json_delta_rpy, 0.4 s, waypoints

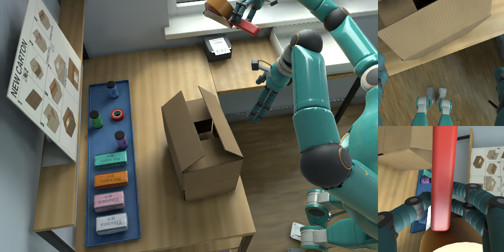R 578 -357 415, 41 82 -39, 30 29 91, 16, tips 0 -17 145, 12 17 146, -12 15 146. L 465 -17 408, 36 0 -93, 2 -100 0, 126, tips 0 75 146, 12 -74 146, -12 -74 147. Base. Camera 487 637 1144, 16 -56 -81, -97 -25 -2

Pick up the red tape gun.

{"right": {"position": {"x": 0.2, "y": -0.7, "z": 0.7}, "rotation": {"roll": -0.3, "pitch": -0.5, "yaw": 0.0}, "grip": 0.01, "thumb": {"thumb_x": 0.0, "thumb_y": 25.8, "thumb_z": -13.0}, "index": {"index_x": 0.0, "index_y": -21.9, "index_z": -9.0}, "middle": {"middle_x": 0.0, "middle_y": -17.8, "middle_z": -8.8}}, "left": {"position": {"x": 0.1, "y": -0.5, "z": 0.0}, "thumb": {"thumb_x": 0.0, "thumb_y": 0.0, "thumb_z": -0.6}, "index": {"index_x": 0.0, "index_y": 0.2, "index_z": 0.3}, "middle": {"middle_x": 0.0, "middle_y": 0.8, "middle_z": -0.3}}, "base": {"forward": -8.6, "left": 35.8, "turn_left": -4.5}}
